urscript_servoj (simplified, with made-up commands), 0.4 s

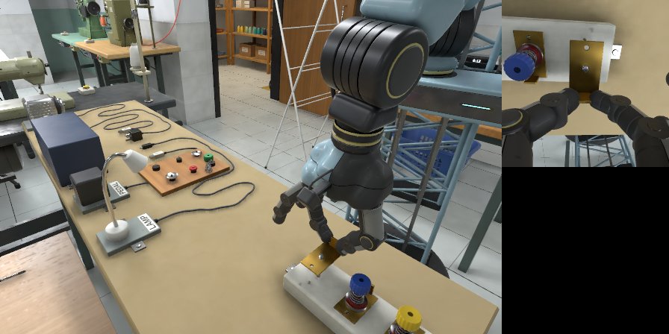R joints -31 41 -33 112 28 42 82, 643 42 100, -9 -5 -99, -17 -98 7, 9, tips 0 -18 174, 30 95 176, 0 14 177, -30 95 176. Torso joints 523. Camera 1019 171 438, -68 -55 -49, -63 78 0
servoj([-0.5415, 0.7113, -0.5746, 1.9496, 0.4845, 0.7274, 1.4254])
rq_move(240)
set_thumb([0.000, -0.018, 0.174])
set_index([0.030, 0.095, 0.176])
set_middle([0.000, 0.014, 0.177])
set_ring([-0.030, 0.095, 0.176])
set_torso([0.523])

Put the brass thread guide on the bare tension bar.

servoj([-0.5376, 0.7195, -0.5679, 1.9508, 0.4905, 0.7175, 1.4220])
rq_move(255)
set_thumb([0.000, 0.007, 0.162])
set_middle([0.000, -0.026, 0.153])
